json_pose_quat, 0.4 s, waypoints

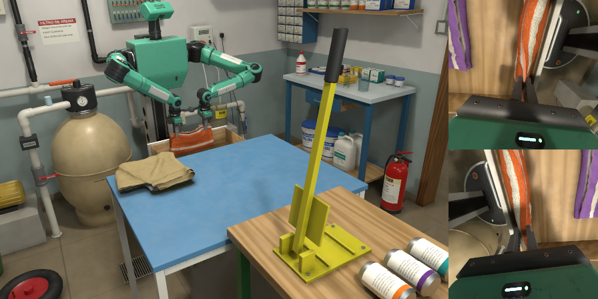R 367 -48 830, -14 0 -99, 99 -1 -14, 13. L 369 140 828, -13 0 -99, -99 0 13, 7. Base. Camera 2234 -698 1586, -81 42 -41, 48 88 -5
{"right": {"position": [0.367, -0.048, 0.830], "rotation": [0.051, -0.708, -0.702, 0.051], "gripper": 0.013}, "left": {"position": [0.369, 0.140, 0.828], "rotation": [0.046, 0.705, -0.706, -0.048], "gripper": 0.007}, "base": [0.000, 0.000, 0.000]}

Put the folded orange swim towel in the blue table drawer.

{"right": {"position": [0.441, -0.050, 0.774], "rotation": [0.153, -0.692, -0.689, 0.154], "gripper": 0.008}, "left": {"position": [0.442, 0.140, 0.773], "rotation": [0.148, 0.690, -0.692, -0.153], "gripper": 0.005}}
